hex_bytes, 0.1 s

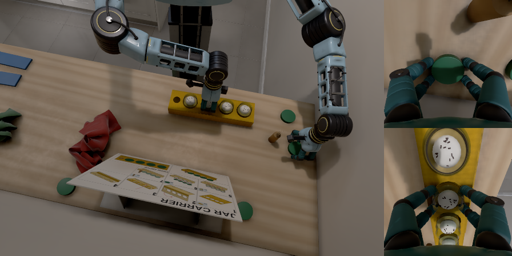R 94 728 413, 0 100 0, 17 0 99, 39, tips 19 -27 130, 19 28 131, -19 28 131, -19 -27 130. L 438 773 248, 0 100 0, 0 0 100, 48, tips 19 32 131, 19 -32 131, -19 -33 131, -19 32 131. Base. Camera 1648, 4 92 39, 100 -4 0

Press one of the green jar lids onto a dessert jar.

8008008008008008009828017E48018008218008008208008007E48017FF802804800800800BDB8008008008008147FB8008127FB8007EC7FB800800800
